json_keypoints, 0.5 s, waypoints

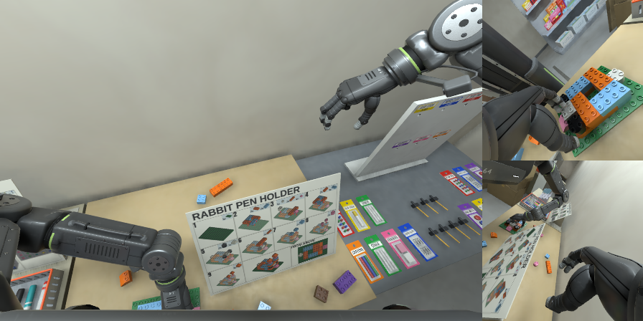R 448 -218 423, 0 0 -100, 6 100 0, 51, tips 13 8 105, 20 71 105, 6 71 105, -8 34 55, -18 33 50. L 150 164 73, 8 1 -100, 98 18 8, 51, tips 12 -7 105, 20 -71 105, 5 -71 105, -8 -34 56, -18 -33 50. Base. Head 0 52. Camera 129 0 702, 62 0 -78, 0 -100 0
{"right": {"points": [448.3, -218.7, 543.1, 446.1, -253.8, 422.9, 450.6, -182.7, 423.2], "thumb": [12.8, 7.5, 104.6], "index": [19.6, 71.2, 105.1], "middle": [5.5, 71.5, 105.3], "ring": [-8.4, 33.6, 55.4], "little": [-18.1, 32.6, 49.9]}, "left": {"points": [140.4, 162.0, 192.8, 184.5, 170.0, 75.9, 114.6, 157.1, 70.4], "thumb": [12.3, -7.2, 104.5], "index": [20.4, -71.3, 105.2], "middle": [5.4, -70.9, 105.0], "ring": [-8.5, -33.7, 55.5], "little": [-18.0, -32.7, 50.5]}, "base": [0.0, 0.0, 0.000], "head": [0.000, 0.900]}

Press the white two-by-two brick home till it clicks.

{"right": {"points": [448.6, -218.9, 543.0, 446.2, -254.1, 422.9, 450.7, -182.8, 423.1], "thumb": [13.0, 7.7, 104.6], "index": [20.4, 71.8, 105.4], "middle": [5.5, 71.3, 105.2], "ring": [-8.4, 33.6, 55.6], "little": [-17.5, 32.8, 49.1]}, "left": {"points": [141.6, 164.6, 182.1, 186.7, 173.4, 65.7, 116.7, 160.3, 59.5], "thumb": [12.4, -7.0, 104.5], "index": [20.4, -71.5, 105.2], "middle": [5.3, -71.0, 105.0], "little": [-17.8, -32.8, 50.6]}, "head": [0.003, 0.903]}
